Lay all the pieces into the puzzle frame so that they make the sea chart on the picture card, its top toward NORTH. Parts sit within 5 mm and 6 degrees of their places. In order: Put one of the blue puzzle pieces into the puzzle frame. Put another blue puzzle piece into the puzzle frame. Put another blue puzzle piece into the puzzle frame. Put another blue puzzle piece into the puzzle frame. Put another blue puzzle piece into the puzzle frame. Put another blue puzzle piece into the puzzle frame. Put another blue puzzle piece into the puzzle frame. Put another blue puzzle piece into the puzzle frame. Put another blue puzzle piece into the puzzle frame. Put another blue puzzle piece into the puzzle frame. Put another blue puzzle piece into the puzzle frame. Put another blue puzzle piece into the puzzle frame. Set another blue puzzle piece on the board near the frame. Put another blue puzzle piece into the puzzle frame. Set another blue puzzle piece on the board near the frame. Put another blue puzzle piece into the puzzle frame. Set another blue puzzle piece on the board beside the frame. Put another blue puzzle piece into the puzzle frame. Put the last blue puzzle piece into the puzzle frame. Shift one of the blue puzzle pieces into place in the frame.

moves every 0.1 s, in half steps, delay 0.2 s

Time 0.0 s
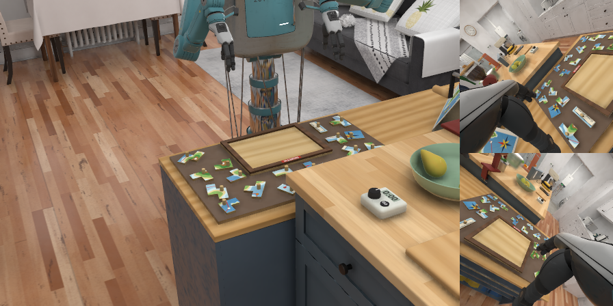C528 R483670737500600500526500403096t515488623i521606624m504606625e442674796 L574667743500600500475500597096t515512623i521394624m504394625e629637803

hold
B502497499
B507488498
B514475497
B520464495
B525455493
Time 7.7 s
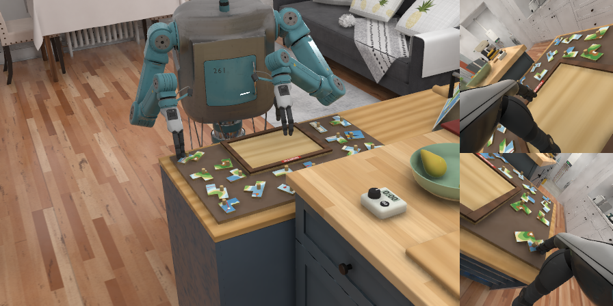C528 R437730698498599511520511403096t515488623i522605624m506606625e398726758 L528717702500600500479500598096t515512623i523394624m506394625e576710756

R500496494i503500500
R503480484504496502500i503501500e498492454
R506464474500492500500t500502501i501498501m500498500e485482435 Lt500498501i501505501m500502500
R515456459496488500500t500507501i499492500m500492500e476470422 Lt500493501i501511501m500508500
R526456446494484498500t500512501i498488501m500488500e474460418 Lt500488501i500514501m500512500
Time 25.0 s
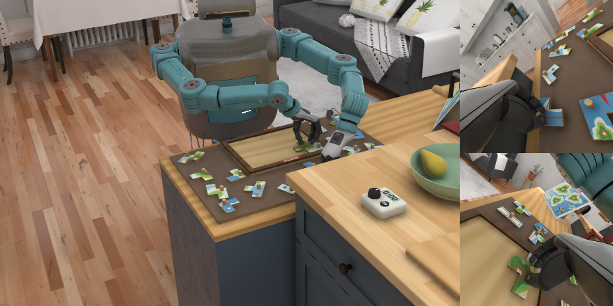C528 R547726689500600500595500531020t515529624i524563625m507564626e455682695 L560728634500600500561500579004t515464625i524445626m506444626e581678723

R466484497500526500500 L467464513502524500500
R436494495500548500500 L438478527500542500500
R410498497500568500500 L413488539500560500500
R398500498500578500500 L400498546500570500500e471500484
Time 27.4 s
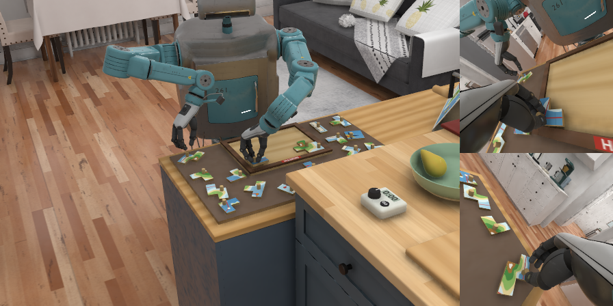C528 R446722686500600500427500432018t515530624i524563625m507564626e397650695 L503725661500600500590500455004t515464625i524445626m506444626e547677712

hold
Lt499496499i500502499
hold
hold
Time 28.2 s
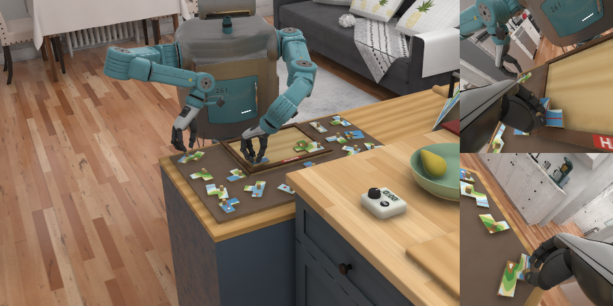C528 R446724686500600500426500433018t515530624i524563625m507564626e398651695 L503725661500600501589500454004t515464625i524446625m506444626e545676712

L502508500500502500500
R500502500 L500508500
R498514500 L498508498500500500500
R500526500 L498508498
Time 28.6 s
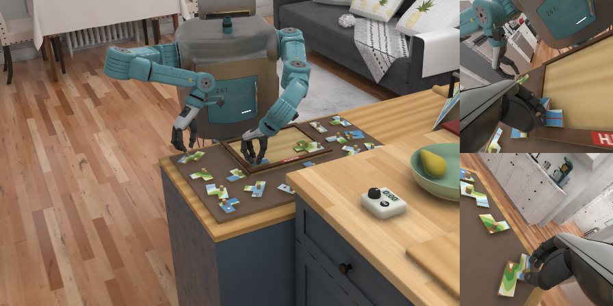C528 R446724685500600500426500433018t515530624i524563625m507564626e398651695 L503726662500600502586501449004t515464625i524446625m506444626e540676712

R500528500 L498508498
R500524500t500502500i500498500m500496499 L498506498t500497499m500502499
R498514500t500504500i500496500m500494499 Lt500499500i500501500m500501500
Ri500496500m500494500 Lt500501500i500499500m500499500
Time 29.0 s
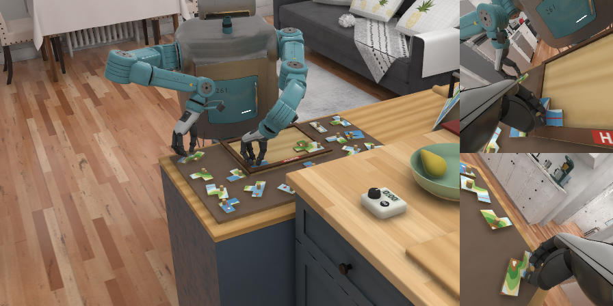C528 R445728685500600500426500433018t515530624i524563625m507564626e398654694 L502728661499600502586502449004t515464625i524446625m506444626e538677712

Rt500504500i500496500m500495500 Lt500502500m500498500
Rt500504500i500495500m500495500 Lt500502500i500498500m500498500
Rm500495500 Lt500503500i500497500m500497500
Rt500499500i500495500m500499500 Lt500507500i500493500m500494500
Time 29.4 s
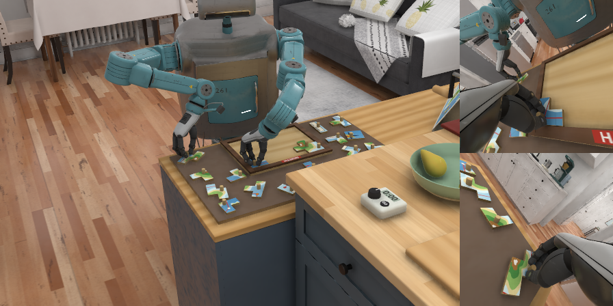C528 R445730685500600500426500433008t516535624i524558625m507557625e399655693 L502728661500600502586501449006t515465625i524444625m506442626e536677712

Rt500502499i499499499m500499499 Lt500507500
Rt500505499m500498499 Lt500507500m500497500
hold
R500498500i500499500 L502500500t500502500
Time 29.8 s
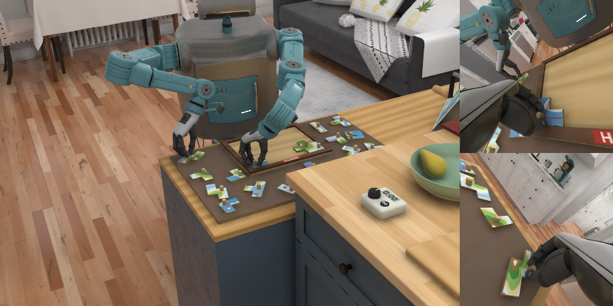C528 R445730685500600500426500433006t516535624i524555625m507555625e398655693 L502728661500600502586501449017t515470624i524438625m506437626e536677712

R502492500i500498500 L502492500
R502482500t500503499 L500482498
R500468500 L500470498t500498500
R500460498500498500500e491472509 L500466500500498500500
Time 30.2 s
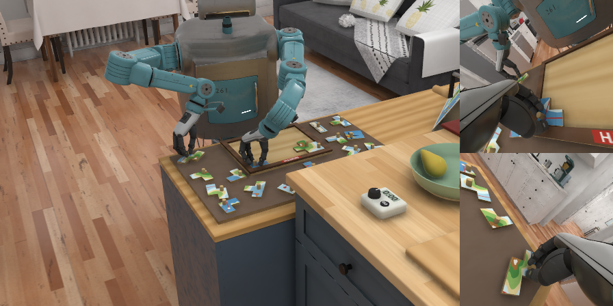C528 R445729685500600500426500433005t516536625i524557625m507555626e398654694 L502728661500600502586501449020t515472624i524437625m506437626e537677712

R512460497500488500500 L508474505500490500500
R525464494500476500500 L517486509500478500500t500499500
R541476489500462500500 L527494516500462500500e627512518
R551490486500450500500 L534498523500450502500e634512531
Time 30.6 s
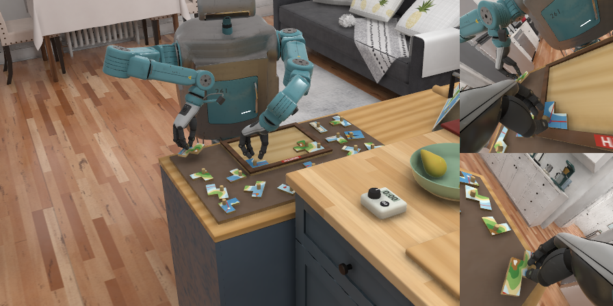C528 R447721685500600500430500429005t516536624i524556625m507555626e397650695 L503721661500600502588501453019t515470624i524437625m506437626e542675711

R559498485500442500500 L540500527500444502500
R568498483500432500500 L546500530500434502500
R576500482500424498500e504500498 L550502532500426500500
R580500480500420498500 L553500534500424502500
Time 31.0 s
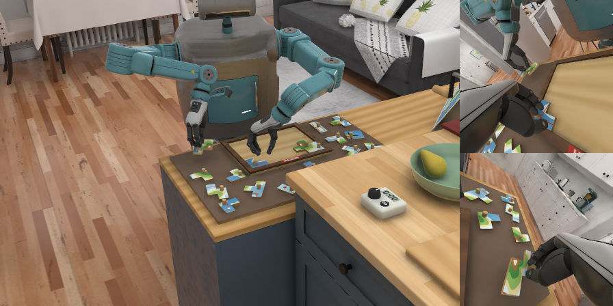C528 R458719682499600500461500408005t516536624i524556625m507555626e400647695 L511721666500600501599500488018t515470624i524437625m506437626e569677717

R580500478500420498500 L551498534500424502500e591478569
R580498480500420498500 L549500534502424502500e577470568
R580500480500418498500 L549498536502424502500
R582500480500418498500e510506495 L551500536502424502500
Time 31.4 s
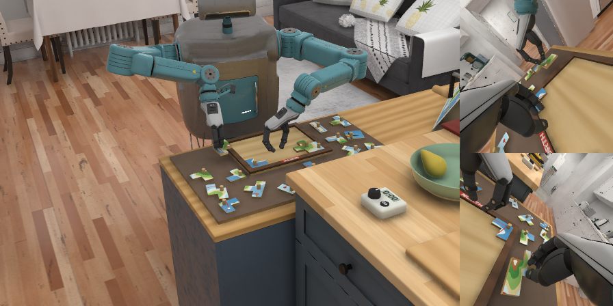C528 R474719678499600500517501401005t516536624i524556625m507555626e400648695 L522721672499600500591501542018t515470624i524437625m506437626e592676731

R580500478500420498500 L551498534500424500500
R580500480500420498500 L551500534500424500500
R580502478500420498500 L550502530502424500500
R578500478500422498500 L550500528502426500500
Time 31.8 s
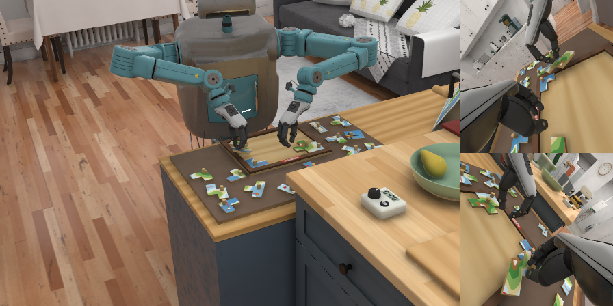C528 R489719674499600500563501423005t516536624i524556625m507555626e403649693 L531721679499600499561501579018t515470624i524437625m506437626e603670744

R574498480500426498500 L548498530500428500500
R570500481500432498500 L548500532500426500500
R564504483500438498500 L550502532502424498500
R545514488500454498500 L552500532502424498500
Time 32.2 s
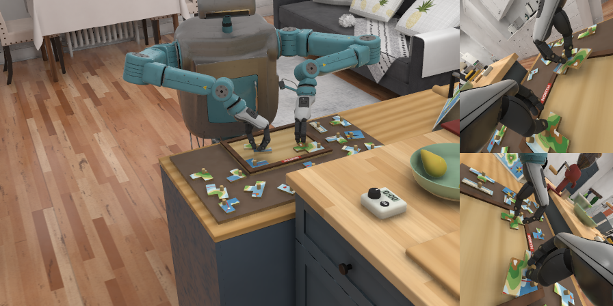C528 R507719669499600500597501474005t516536624i524556625m507555626e413654690 L543721686499600499506501600018t515470624i524437625m506437626e607670750

R525524494500472498500 L552500532502424498500e497494490
R510526497 L552500532502422500500e493494485
R502526498498496500500 L552502532502422500500e491498485
R500514500 L552500532502422498500e491498485
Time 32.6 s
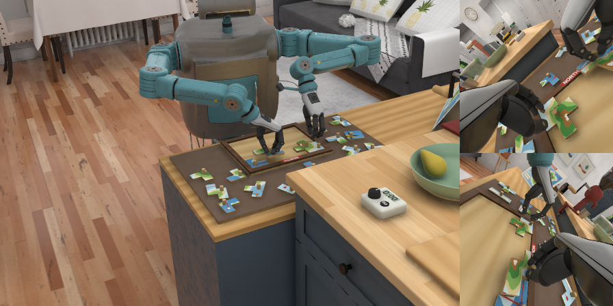C528 R515722667500600501600500503005t516536624i524556625m507555626e424666687 L554721693499600499452501588018t515470624i524437625m506437626e608670750

L551500534504424498500e491482487
L551502534504424500500e491466491
L550500532502424500500e492454495
L548500530502428498500e490454495
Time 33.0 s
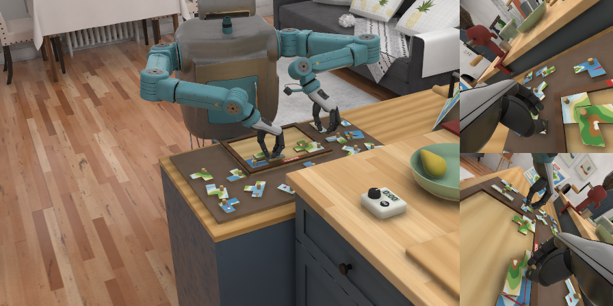C528 R515725667500600500600500503005t516536624i524556625m507555626e425668687 L565721700500600499413500550018t515470624i524437625m506437626e607669749

R500500500 L542500525502438498500e496458502
L529506518502456500500e496470502
L517512511502474500500e498488500
L508514505502488500500e498494498
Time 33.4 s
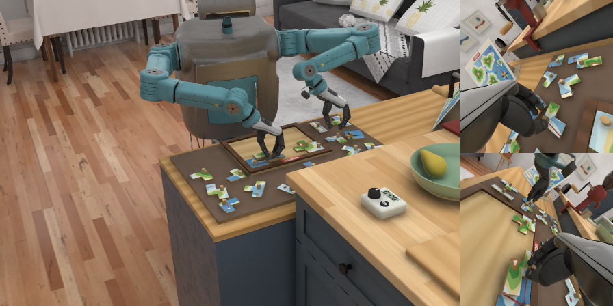C528 R515725667500600500600500503005t516536624i524556625m507555626e425668687 L574721705500600499400500508018t515470624i524437625m506437626e606660749

L502514500e496494496
hold
hold
hold
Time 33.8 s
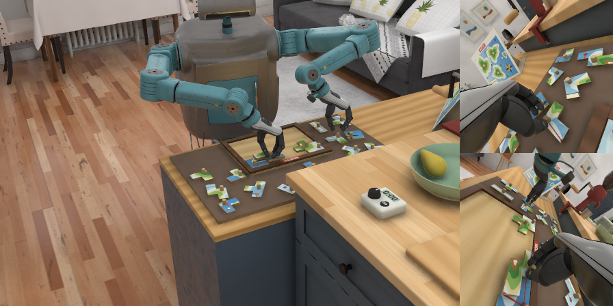C528 R515725667500600500600500503005t516536624i524556625m507555626e425668687 L576724706500600500400500496018t515470624i524437625m506437626e605658749

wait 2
R502500502502500498500
R504500504504500496500m499497498
R504502502
R502504502
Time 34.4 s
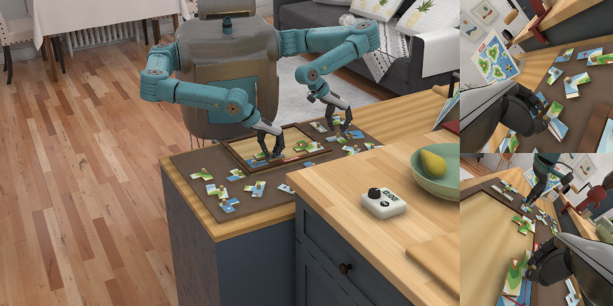C528 R516725667500600500600500503005t516536624i524556625m507555626e425668687 L576724706500600500400500496018t515470624i524437625m506437626e605658748

R502506502502500500500
R500506500
R500508500
R500508500 L500504500
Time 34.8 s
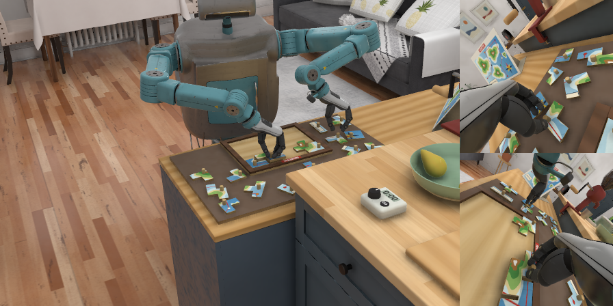C528 R516726668501600502600499503004t516536624i524556625m506554625e425669687 L576724706500600500400500496018t515470624i524437625m506437626e605658748

R498508498m500499500 L500516500
R498506496 L498526500
R498506496 L500528500
R498506496 L500522500t500498500i499502500m500503500
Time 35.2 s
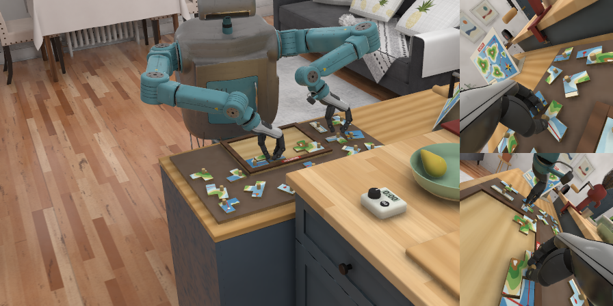C528 R516727667501600502600499503004t516536624i524556625m506554625e425670687 L576726706500600500400500496018t515470624i524437625m506437626e605658748

Rt500501500i500499500m500499500 L500514500t500496500i499505500m500506500
Rt500499500i500501500m500501500 Lt500496500
Rt500498500i500502500m500502500 Lt500496500i500505500m500506499
Rt500498500i500502500m500503500 Lt500496500i500505500m500506499
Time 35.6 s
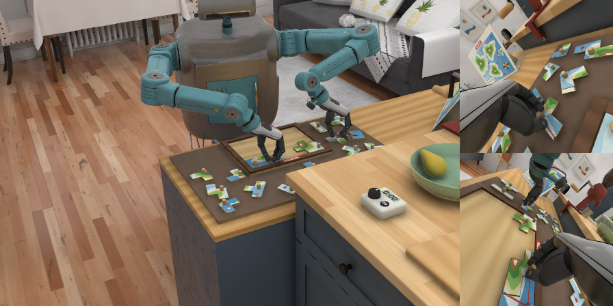C528 R516728667501600502600499503005t516536625i524556626m506555625e425671687 L576730706500600500400500496012t515468624i523440625m506441626e605661747

Rt500497500i500503500m500503500 Lt500496500i500505500m500505500
Rt500494500i500505500m500507500 Lt500501500i500505500m500499500
Lt500497499i500501499m500501499
Rt500495500 Lt500496499
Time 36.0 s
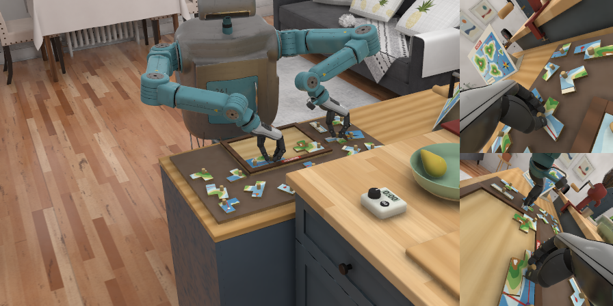C528 R516728667501600502600499503009t516534624i524559626m506557625e425671687 L576730706500600500400500496005t515465625i524444626m506445626e605661747

Rt499496500 Lt500494498i500501499m500503499
R500498500 L500498500t500495499
R500490500e498488502 L500492500
R500480500t500501500e498482502 L500482500i499503499
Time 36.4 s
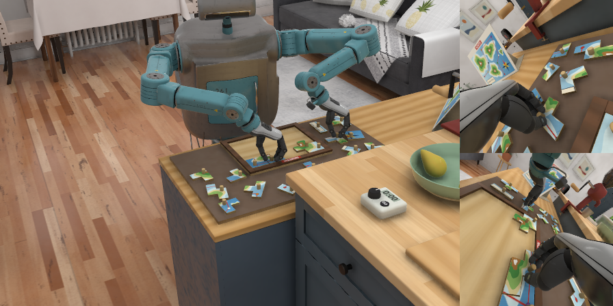C528 R516728667501600502600499503019t515529624i524563626m506563625e425671687 L576730706500600500400500496005t515464624i524444625m506445625e605661747

R500472502t500502500 L500468500
R496470500500502500500t500503500 L498460500500502500500e496466506
R485474489500506500500 L489460493500512500500e490456501
R468482475500512500500 L471464486500524500500e487466493
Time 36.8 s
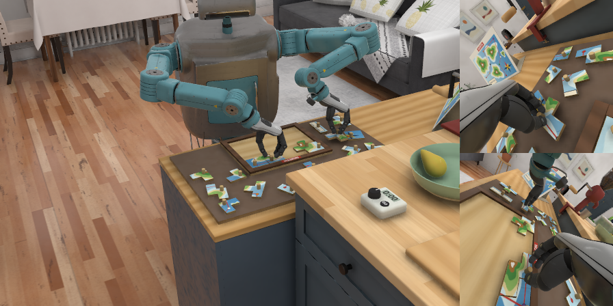C528 R516724667501600502600499503019t515529624i524563626m506563625e425668687 L576725706500600500400500496004t515465625i524445625m506445625e605659748

R437492455498524502500 L446476472500546500500e480480478
R413498439498534502500 L425490460500566500500e469482465
R405500436498534502500 L413498453500576500500
R416502443498530502500 L411498453500578500500
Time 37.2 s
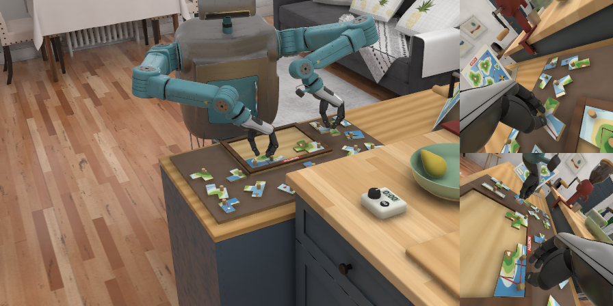C528 R509721662501600501600499494018t515530624i524563626m506563625e418665687 L570719703500600500401500514004t515465625i524445625m506445625e602652746

R443508461498522502500 L411500453500578500500
R468512477500514502500 L411500453500578502500
R487514489e496498502 L412500451500578502500
R496514496500502500500 L415500453498576502500
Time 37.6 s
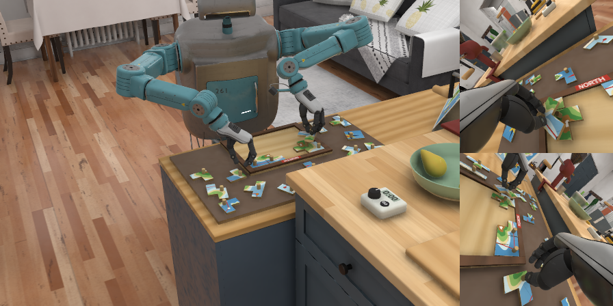C528 R492721651500600500596500472018t515530624i524563626m506563625e406664690 L551719694501600501423500564004t515465625i524445625m506445625e595650739

R500508500 L421500456498570502500
L431502462500562502500
L450512472500544502500
L471524484500526502500
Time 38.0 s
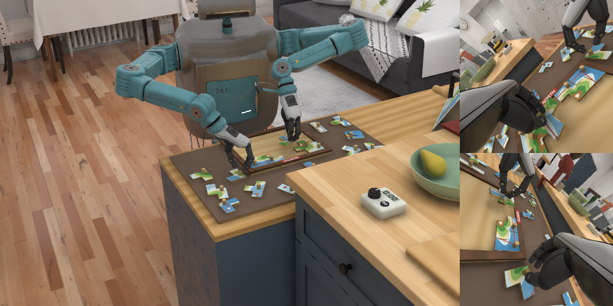C528 R490724649500600500595500470018t515530624i524563626m506563625e405664690 L532719683501600501473500596004t515465625i524445625m506445625e591651734

L489530493498512502500
L496526498
L500514500
hold
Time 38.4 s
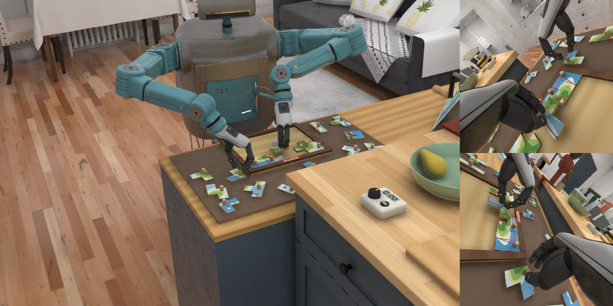C528 R490724649500600500595500470018t515530624i524563626m506563625e405664690 L526723680501600500490500599004t515465625i524445625m506445625e589654731

L500502500
Lt501495499
L500500500
hold
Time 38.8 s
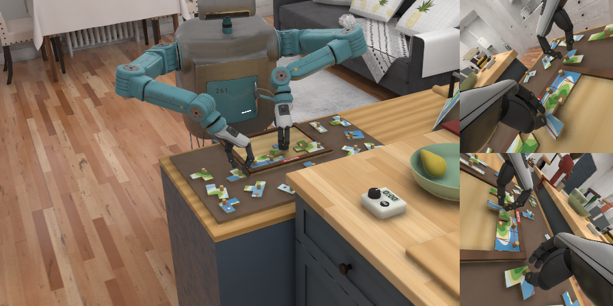C528 R490724649500600500595500470018t515530624i524563626m506563625e405664690 L526725680500600500490500599004t515465625i524445625m506445625e590656731

hold
L502500502502506500500
L504500504502512500500e511494511
L506504504500510500500
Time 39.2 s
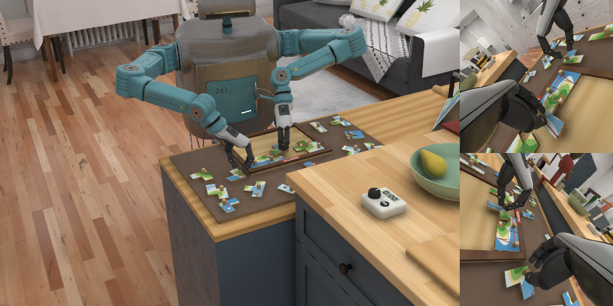C528 R490724649500600500595500470018t515530624i524563626m506563625e405664690 L526725680500600500490500600004t516464625i524445625m506445625e590656731

L504508502500506500500
L500508500
L500506500
L500508500
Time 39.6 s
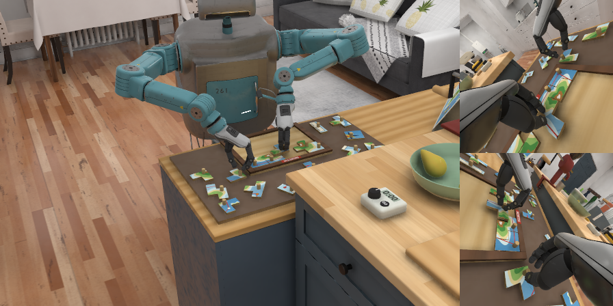C528 R490724649500600500595500470018t515530624i524563626m506563625e405664690 L527726681500600501497499600004t516464625i524445625m506445625e591656733

L500508500
L498508498
L498506494
L498506494
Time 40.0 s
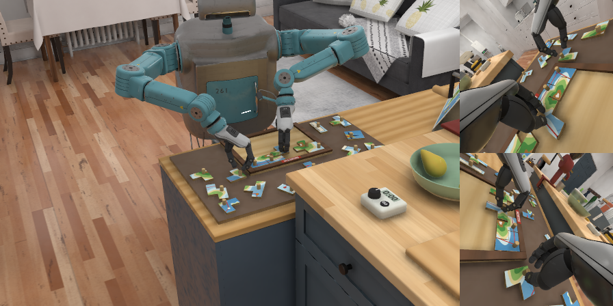C528 R490724649500600500595500470018t515530624i524563626m506563625e405664690 L527727681500600501496499600004t516464625i524445625m506445625e591657732

L498506496t500496499i499501500
Lt500499500i500501500m500501500
Lt500501500i500499500m500499500
Lt500501500i500498500m500498500
Lt500502500i500497500m500497500
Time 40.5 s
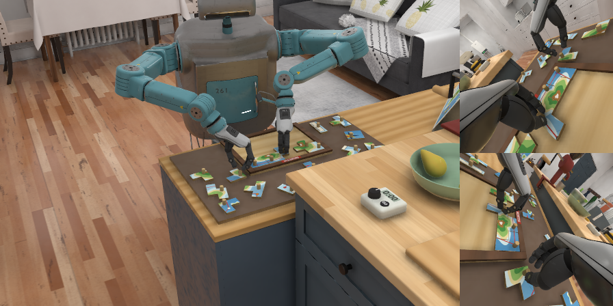C528 R490724649500600500595500470018t515530624i524563626m506563625e405664690 L527728680500600501497500600005t516465625i524445626m506446625e591658732

Lt500503500i500497500m500497500
Lt500506500i500494500m500493500
Lt500507500
Lt500506500i500496500
